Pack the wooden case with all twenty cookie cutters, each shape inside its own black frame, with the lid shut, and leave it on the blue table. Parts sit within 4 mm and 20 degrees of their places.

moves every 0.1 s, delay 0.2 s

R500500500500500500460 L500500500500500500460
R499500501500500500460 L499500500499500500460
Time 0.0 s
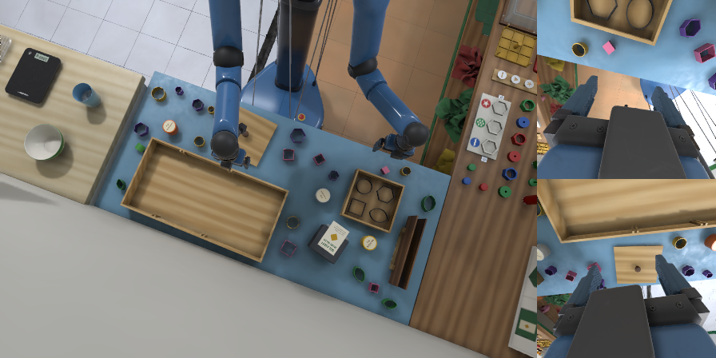C582 R469777306500600500405500530094e468741383 L614796317500600500405500530094e583762387

R496501502499500500460 L498500499497501499460
R491504503498501500460 L487501497497504499500
R485506504498502501472 L470504495498507500460
R478508506497502501500 L456507495500511501471
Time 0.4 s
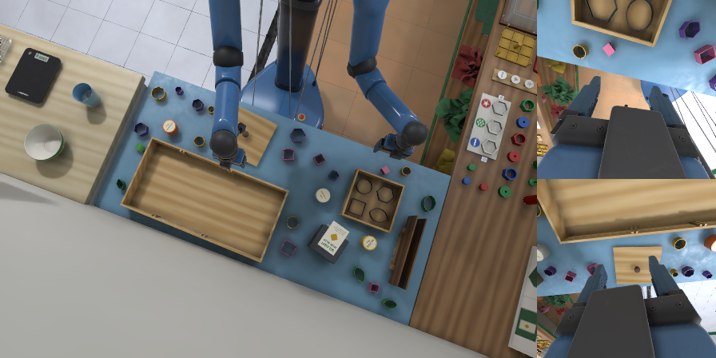C582 R468778306500600499405500530065e468741383 L613797317501600497405502531077e583763388

R472511508495502501500 L448508495501513501500
R466514509494503502500 L445509495500514501500
R461516511494503503500 L445509496499515502500
R457517513493503503500 L445509497498515502500
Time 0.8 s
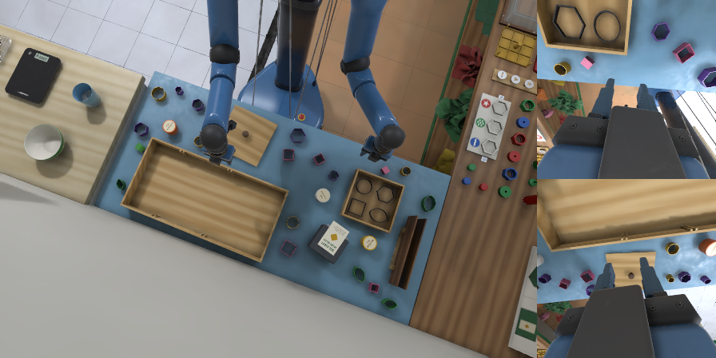C582 R457782309498600493406501533045e465746388 L593800315500600497412501547041e577764390

R453519514492504503500 L445509500498515502500
R451520514492505504500 L445509501498515502500
R451520514492505504500 L445509502498515502500
R450520514492504504500 L445509504499515502500
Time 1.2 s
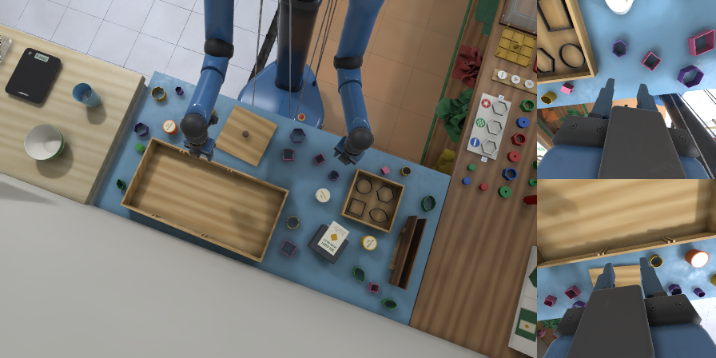C582 R438790315493598483408500538045e459753399 L568804314497600495425501566041e571765394

R450520514492504504500 L445510507499515503500
R451520514492504504500 L445510508499515503500
R451519515492505504500 L446510510499516502500
R450519515492505505500 L447509512499516503500
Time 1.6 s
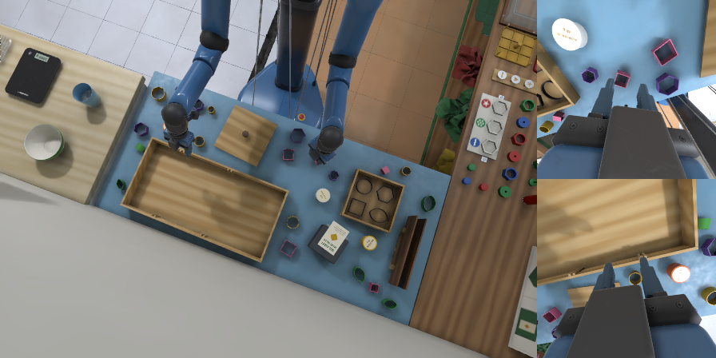C582 R416800321486595472410500544045e454758409 L544808316493600495442500581041e567765395

R450519514492504505500 L447509514499515503500
R451520515493504505500 L447510516499515503500
R450519515493505505500 L448510517499516503500
R452518514493505505500 L448509519499516503500
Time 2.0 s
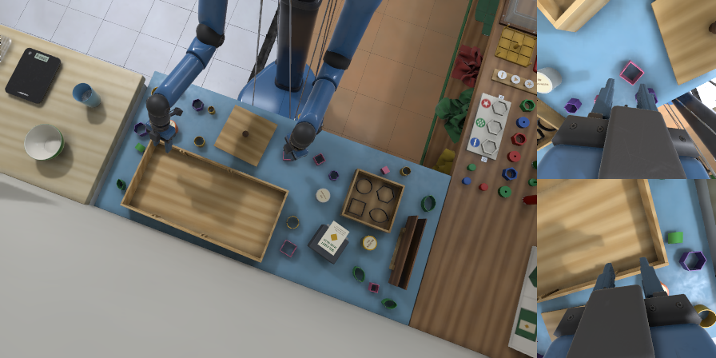C582 R393808327478590462414500550045e450760417 L520813322489599496463500593041e562765396

R455517512493504504500 L449509521499516503500
R460516511494503504500 L450509523500516503500
R466514510495503504500 L450509524500515503500
R475515507496502503500 L451509526500515503500
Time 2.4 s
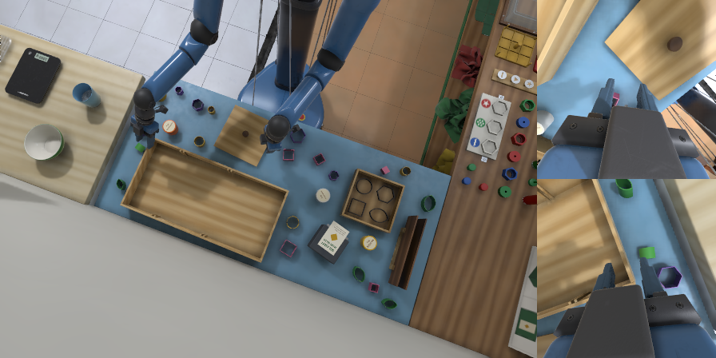C582 R371817334469583454417500556045e443760420 L495818332484599498490500599041e554764395

R484515504497502502500 L453509528500515503500
R492513503 L454509530500515503500
R496509502 L455509531501515503500
R498504500 L456508533501515502500
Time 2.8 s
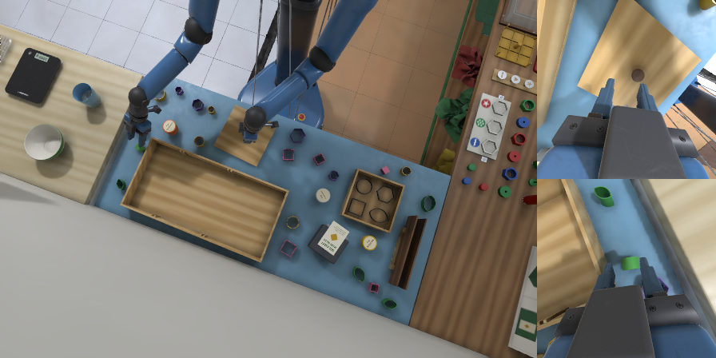C582 R363823336465580451419500558045e440759419 L476822343481598502510500600041e548762395

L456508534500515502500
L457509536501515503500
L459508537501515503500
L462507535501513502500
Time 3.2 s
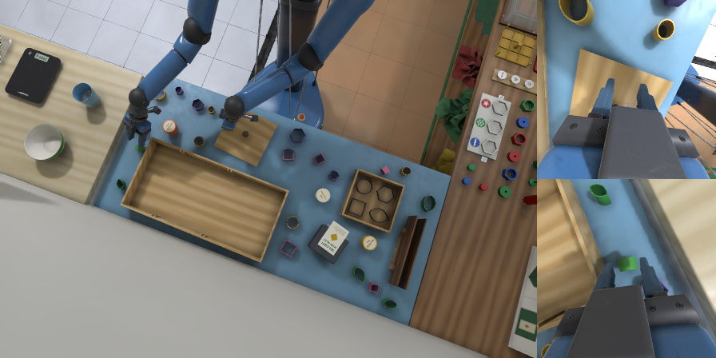C582 R362825336465580451419500558045e438758419 L456826358479598507532500595041e538759395

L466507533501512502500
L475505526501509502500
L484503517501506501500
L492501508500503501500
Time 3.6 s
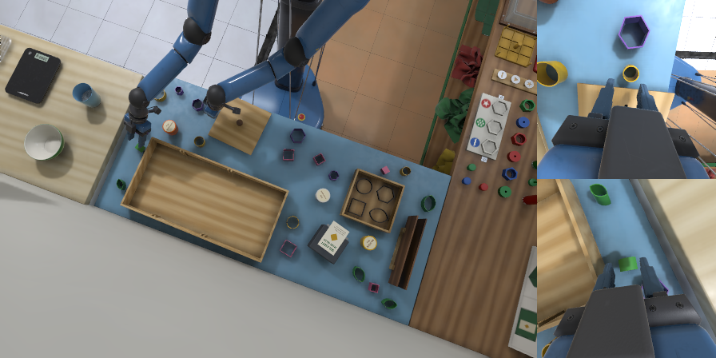C582 R362825336465580451419500558045e438758419 L440829373479597513550500586041e526753396

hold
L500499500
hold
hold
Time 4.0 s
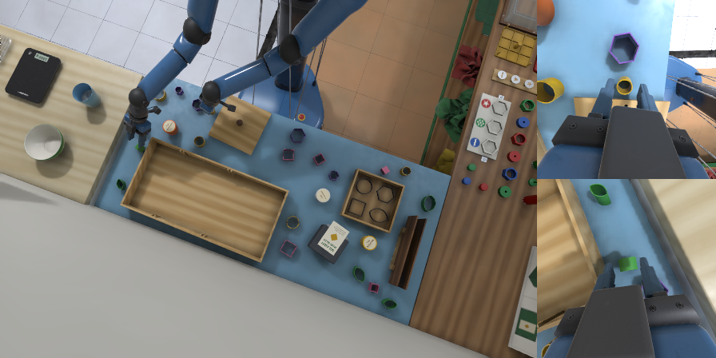C582 R362825336465580451419500558045e438758419 L437830376478597514554500584041e522751396

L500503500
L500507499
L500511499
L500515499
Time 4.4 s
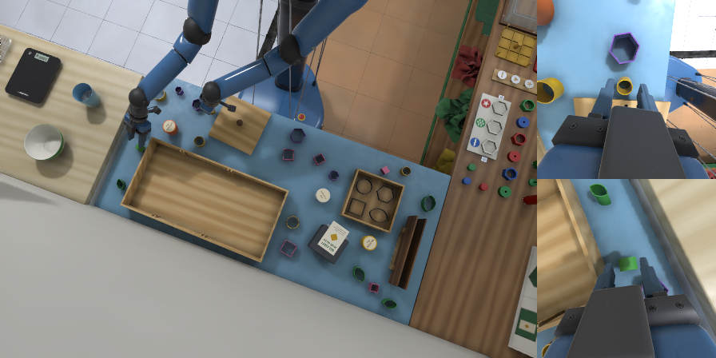C582 R362825336465580451419500558045e438758419 L437831376478597514554500584041e522751396

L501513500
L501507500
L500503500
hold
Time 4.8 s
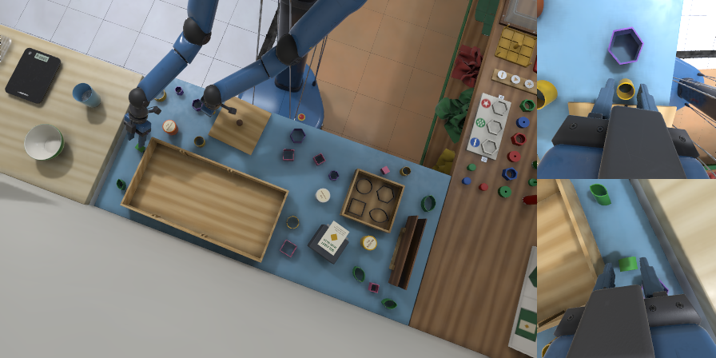C582 R362825336465580451419500558045e438758419 L437837376478597514554500584041e519749395

hold
L501500500500500500460
hold
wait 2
L500499501
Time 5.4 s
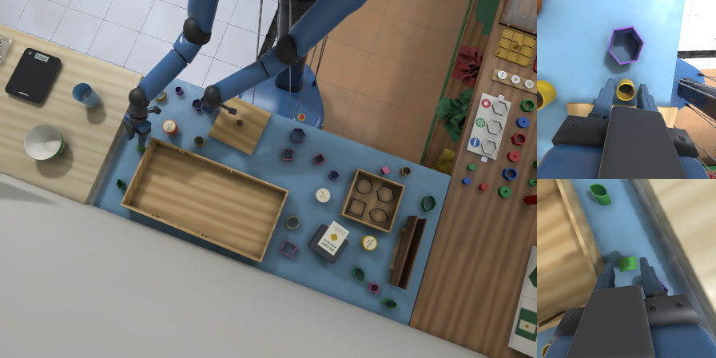C582 R362825336465580451419500558045e438758419 L437837376478597514554500584041e519748395

hold
hold
L500497499
L501491498
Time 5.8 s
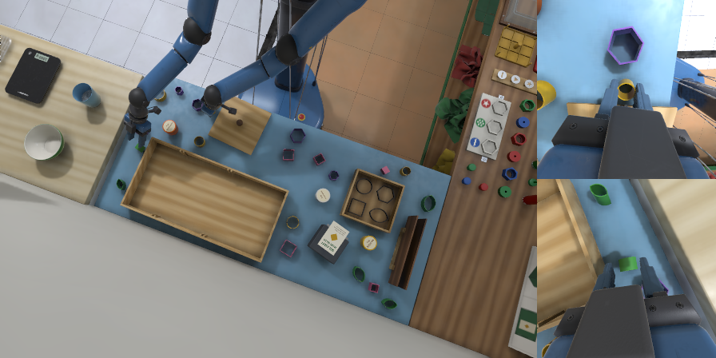C582 R362825336465580451419500558045e438758419 L437837376478597514554500584029e519748395

L507486493500497500500
L517483485500492500500
L528483476501488500500
L536486469501484500500
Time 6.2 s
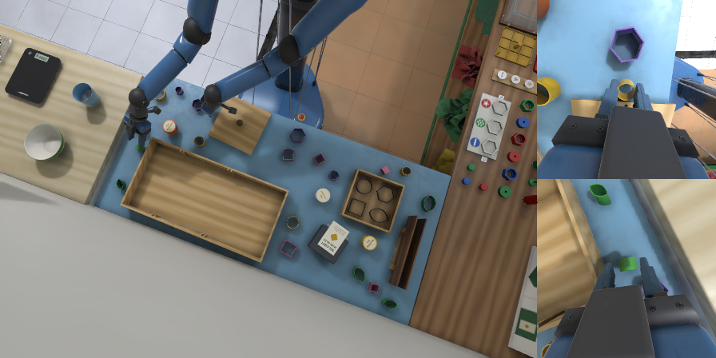C582 R362825336465580451419500558045e438758419 L438833375478597513552500585029e522751395

L541489466500481500500
L543489465500481500500
R500500501 L543491465500481499500
L543493466500480499500
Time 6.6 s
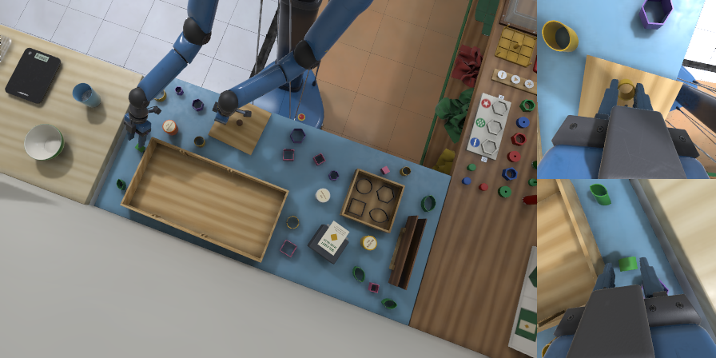C582 R362825336465580451419500558045e438758419 L453827362475596508531500595029e537759396

L543496467500480500500
L545498468500481500500
L546499468499481499500
L546499469499480499500
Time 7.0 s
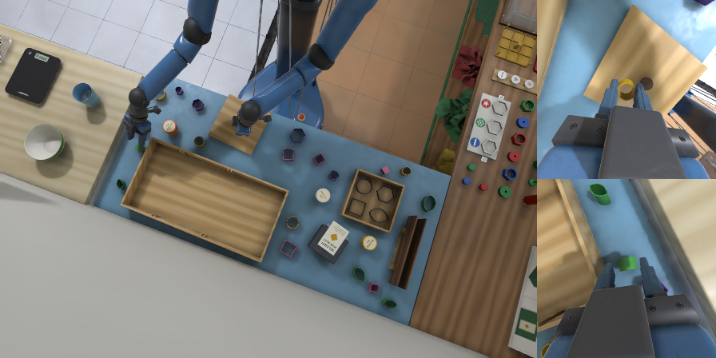C582 R362825337465580451419500558045e438758419 L472824347473596501502499600029e549763397

L545499470500480499500
L546499471500481500500
L547500473500481500500
L547500474500481499500
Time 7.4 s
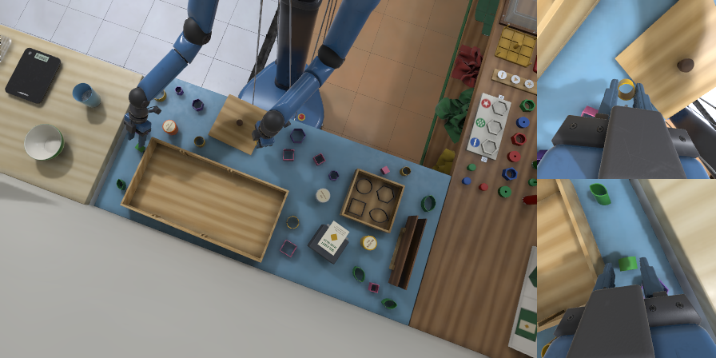C582 R362825337465580451419500558045e438758419 L492823333475597493472500596029e558765399

L547499474499481499500
L548499475499481499500
L549499476500481499500
L549499476500480500500
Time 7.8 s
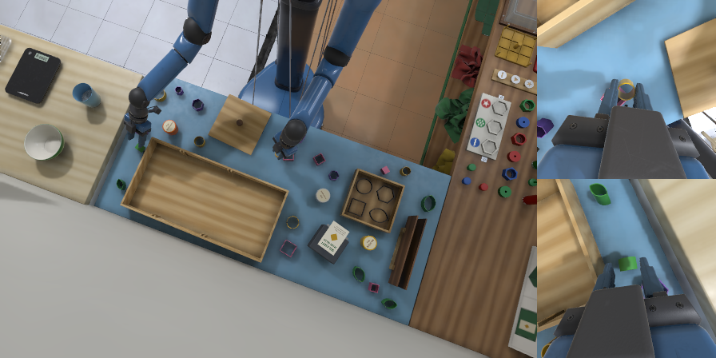C582 R362825337465580451419500558045e438758419 L513823321478597486446500584029e563766400

L549499477500480500500
L550498478500481499500
L551498479500481499500
L551499480500481499500
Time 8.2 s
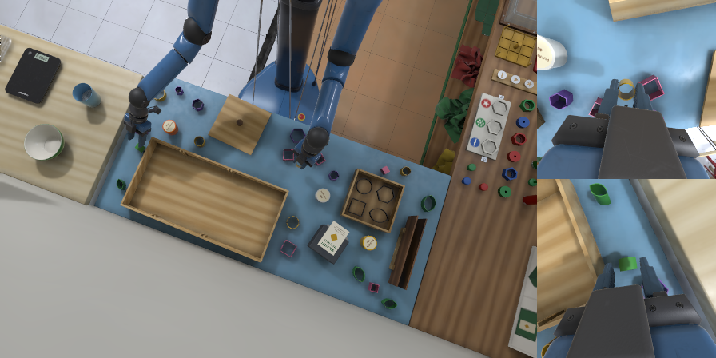C582 R362825337465580451419500558045e438758419 L535823311483597481424499564029e566766399

L551499482500481499500
L552499483499481500500
L553499483499481500500
L553499484500481499500
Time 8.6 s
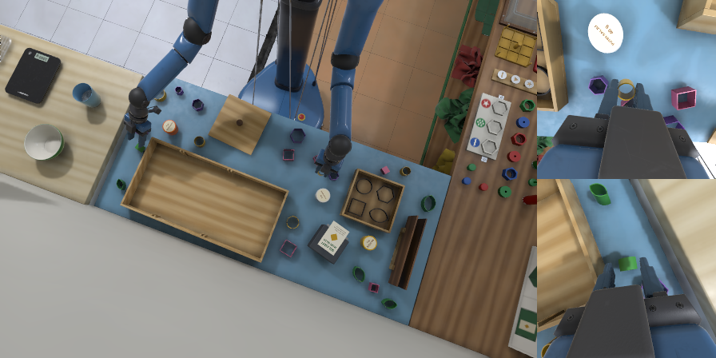C582 R362825337465580451419500558045e438758419 L560822301490597476407499536029e570765394

L553500485500481499500
L553502486500481499500
L549504487500482499500
L543505490500485500500
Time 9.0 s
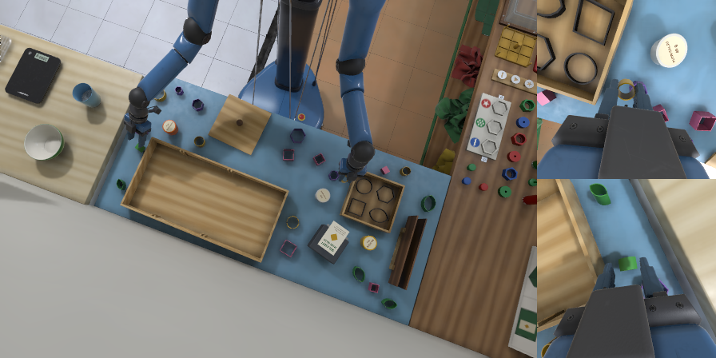C582 R362825337465580451419500558045e438758419 L581822295497597474401499511029e574764389

L532505493500489500500
L520503496500493499500
L510501498500496499500
hold
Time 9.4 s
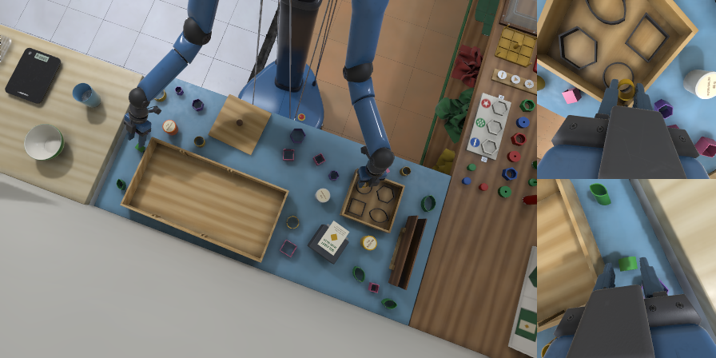C582 R362825336465580451419500558045e438758419 L600824290502597475401499488029e579761382

hold
hold
R500501500 L500501500
R500509499 L501509500
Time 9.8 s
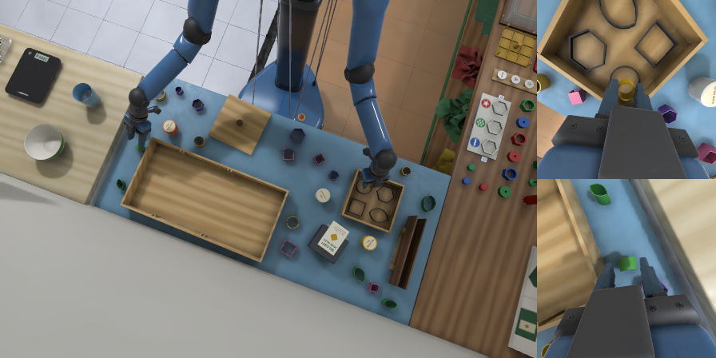C582 R362825337465580451419500558045e438758419 L602825290504597475401500485029e580761381

R500517498499499501500 L501517501
R500518498 L500517500
R500514500500500500500 L500512500
R500511500 L500510500
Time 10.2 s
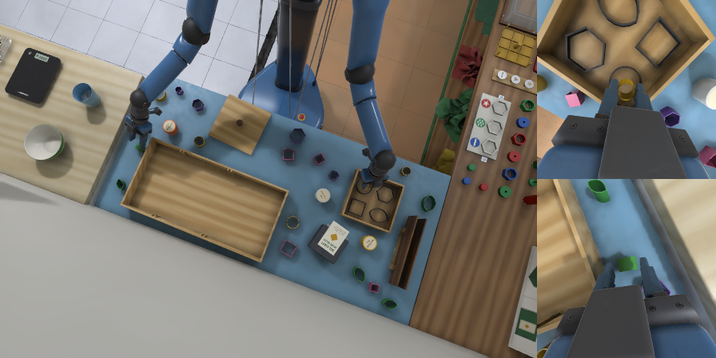C582 R362829336465580451418500558045e437757418 L602829290504597475401500485029e580761381

R501512501 L500510500
R501512501 L500507500
R500510500 L500504500
R499507500
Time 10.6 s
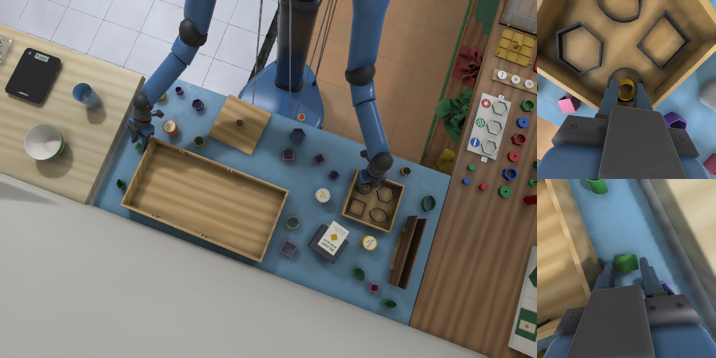C582 R362835336465580451418500558045e435756416 L602834290504597475401500485029e580760380

R500505500
hold
hold
R500500500500500500460 L500500501500500500512
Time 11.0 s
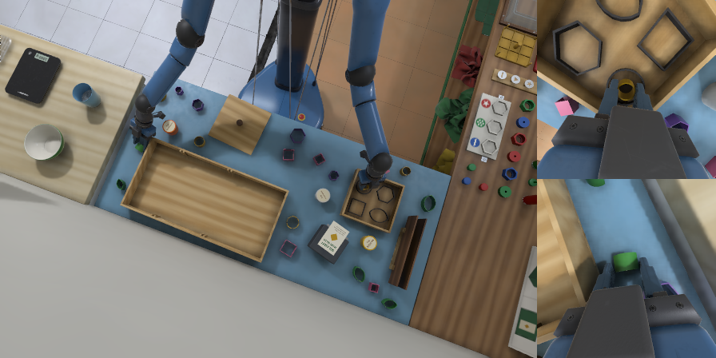C582 R362839336465580451418500558045e433754414 L602835290504597475401500485029e580760380

R500500500500500500460
R500500500500500500460
hold
hold
R500499500500500500490
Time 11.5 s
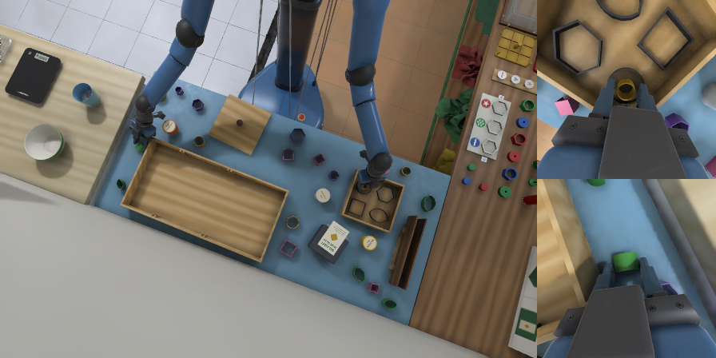C582 R362839336465580451418500558045e433754414 L602835290504597475401500485041e580760380

R500498500500500500490 L500498500
R500494501500500500490 L500494500
R500486501 L500488500
R500473500 L500478500
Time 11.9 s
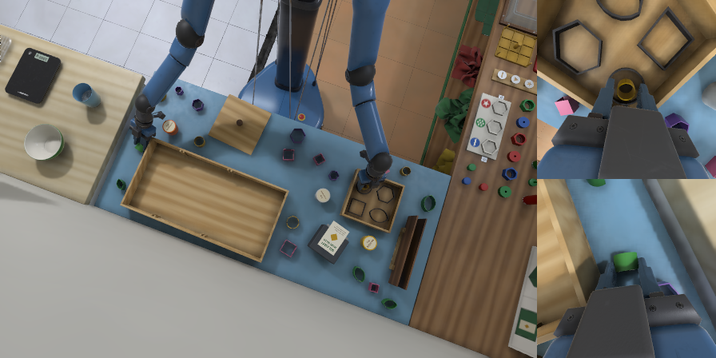C582 R362839336465580451418500558039e433754414 L602835290504597475401500485041e580760380

R500461500 L501467500499500500500
R500452500 L501457500498500499500
R500448501 L500451500497500499500
R500450500 L500448499497500499500
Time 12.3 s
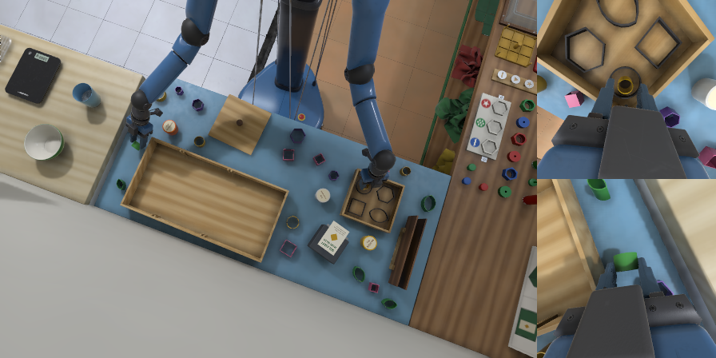C582 R362827336465580451418500558039e438757418 L602825289504596474401500485041e580761382

R500457500 L500447499496500499500
R499469499 L500447499496500499500
R499481499 L500447498496500499500
R500491499 L501446498496500499500
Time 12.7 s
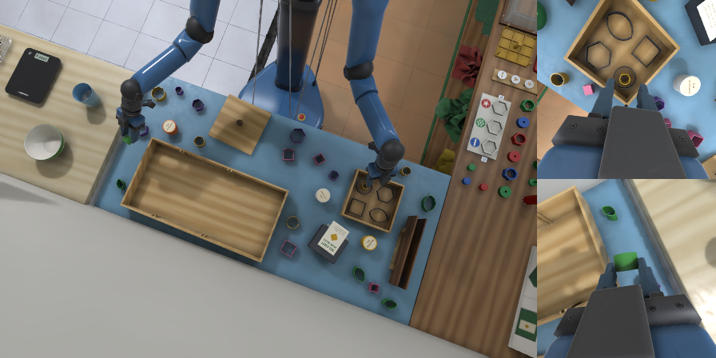C582 R362806336465580451418500558039e440759421 L602803289506595469401501485041e579762384

R500497500 L501446498496500499500
L501447499496500499500
L500448499496500499500
L500454499497500499500
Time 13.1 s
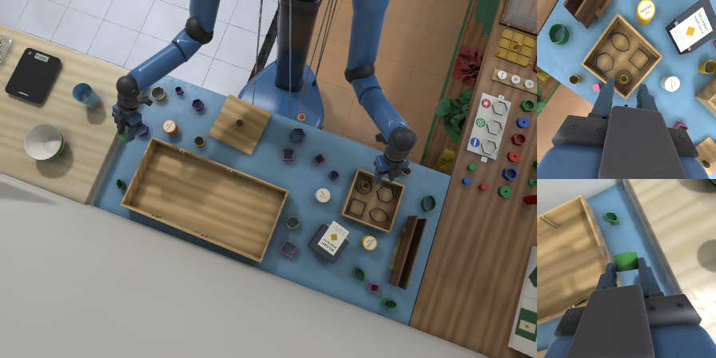C582 R362801336465580451418500558039e440759420 L603779289507592463401502485041e580760380

L500462499498500500500
L501474499498500500500
L501485499
L500493500
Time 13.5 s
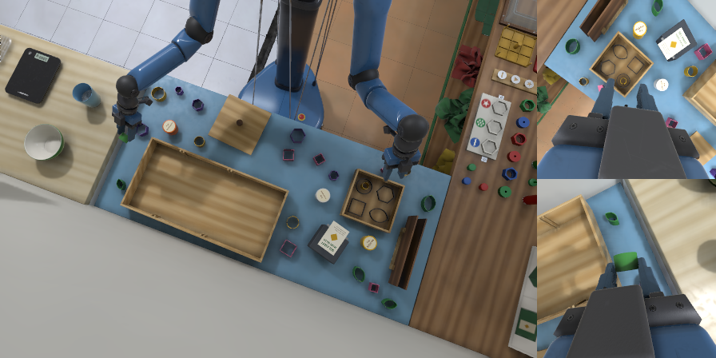C582 R362801336465580451418500558039e440759420 L603757289508590457401502485041e582756372

hold
hold
hold
B500505502
B501513505
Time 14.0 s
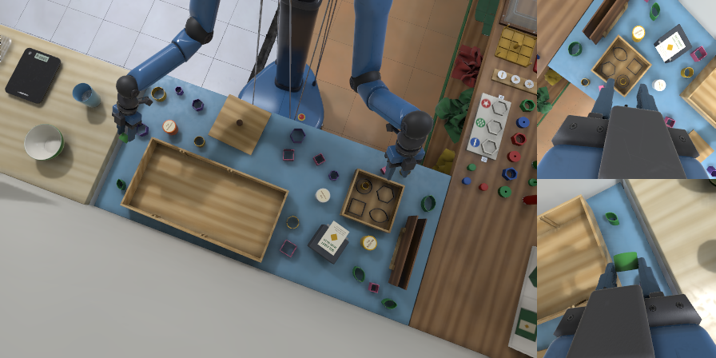C582 R362801336465580451418500558039e440759420 L603755288508590457401502485041e583755371

B502523509
B503532513
B503540516
B504546518
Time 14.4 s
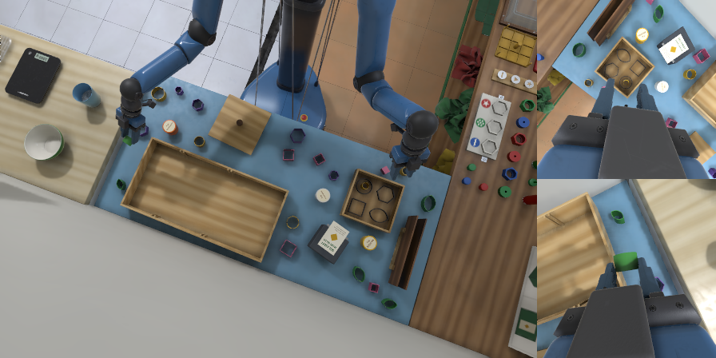C582 R368802332467580450417501556039e445759417 L608754288510590457401503483041e589755370

B504552521
B504557523
B504559524
B505560524
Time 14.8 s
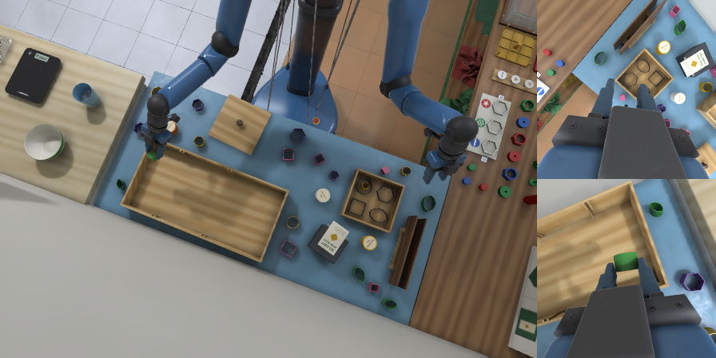C582 R395801315469580448414500552039e466759405 L638755285512590458402502478041e612755366

B505561524
B504560524
B504557523
B504553521
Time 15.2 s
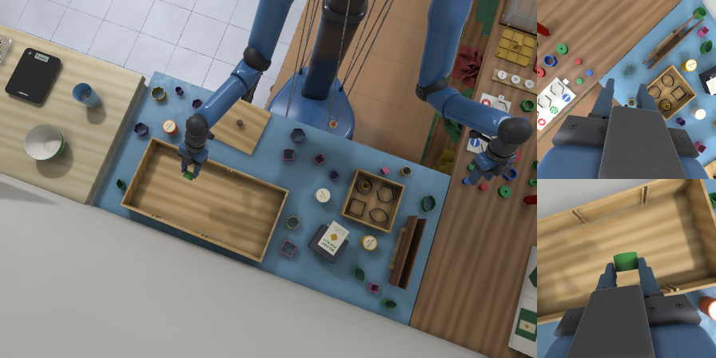C582 R430801297473580446411500545039e495759392 L675755285515590459404502471041e643755363

B504548519
B503541517
B502532513
B502524510
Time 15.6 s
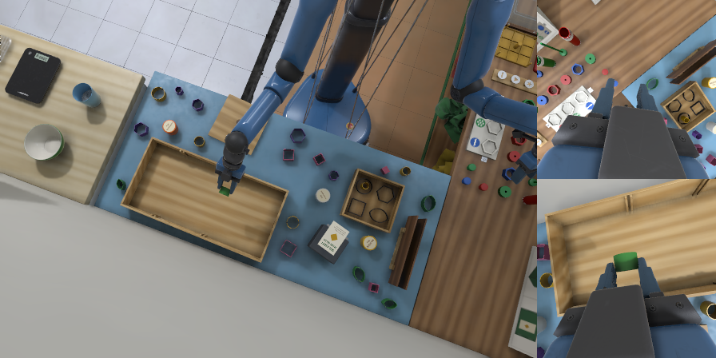C582 R463801282476580444408500539039e521759381 L708755286517590460406502465041e671755363

B502515506
hold
hold
hold
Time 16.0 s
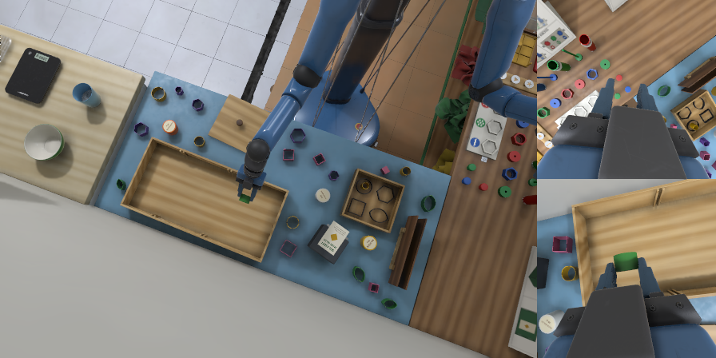C582 R479800276478580444407500536039e534759377 L724755288518590460408502462041e684755364

hold
hold
hold
R502499500
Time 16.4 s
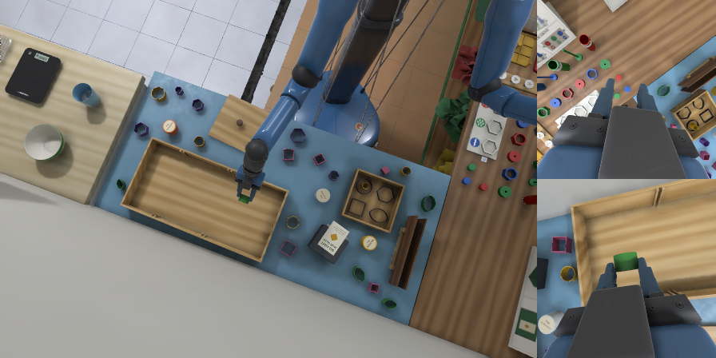C582 R478801276478580444407500536039e534759377 L722754288519590460408502462041e684755363

R500504500e500504500 L500504500e500504500
R499511500e500511500 L498510500e500511500
R498518500e500518500 L498517500e500518500
R499523500e500521500 L499522500e500521501
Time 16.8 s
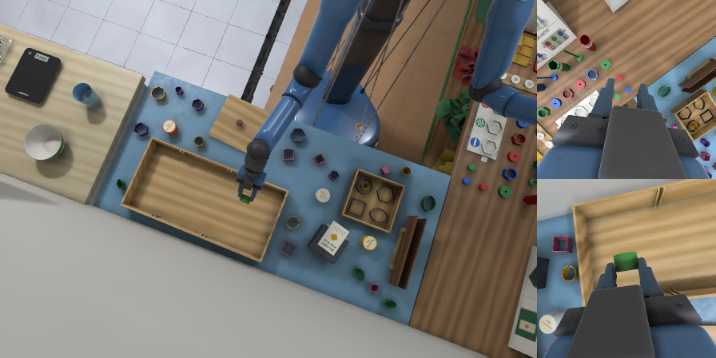C582 R479802276478580444407500536039e534760377 L724756288518590460408502462041e684756364

R500526500e500521501 L501526500e499523503
R501524500e500521501 L501525500e499522502
R501520501e500521500 L501521501e500521500
R501519501e500521500 L500519501e500520500
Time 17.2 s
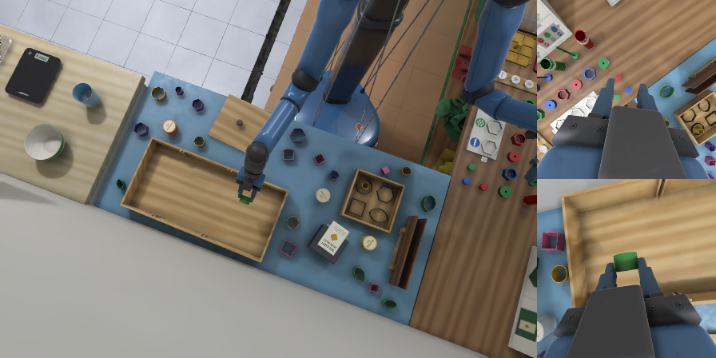C582 R478812276478580444407500536039e534768377 L723765288519590460408502462041e683765364

R500520500e500520500 L500519500e500520500
R499520500e500520500 L499519500e500520500
R499519500e500520500 L500519500e500520499
R500518500e500520500 L500518500e501520499
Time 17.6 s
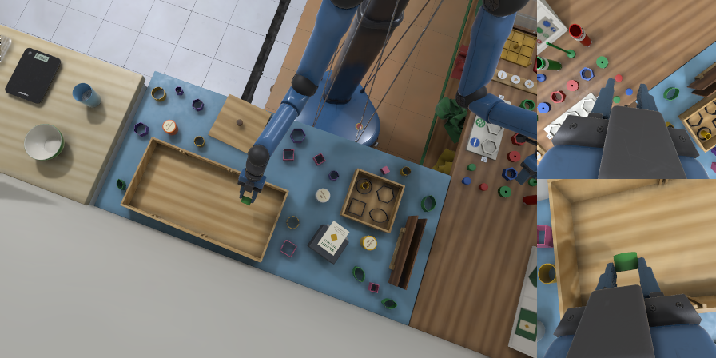C582 R479821276478580444407500536039e534777377 L723775288519590460408502462041e683774364

R501514500e500520500 L501515500e502518497
R501507500e500514500 L500508500e502512497
hold
L500499501
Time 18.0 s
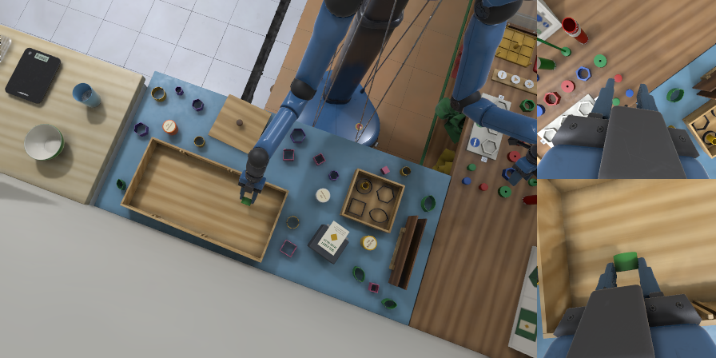C582 R479829276478580444407500536039e534786377 L723783288519590460408502462041e684783364

hold
hold
hold
R503499500501498500500
